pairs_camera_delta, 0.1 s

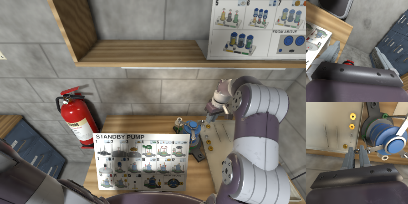R 313 95 732, 0 71 71, -95 22 -22, 18. L -383 342 493, 1 72 69, -96 20 -20, 94. Base. Camera 767, 0 -72 -69

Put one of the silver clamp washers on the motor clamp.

R: position x=-29 y=-10 z=-3 rotation rx=-0.6 ry=-2.9 rz=-2.4 grip=-18 | L: position x=+0 y=+0 z=+0 rotation rx=+0.1 ry=+0.1 rz=+0.0 | base forward=+0 left=+0 turn_left=+0.0
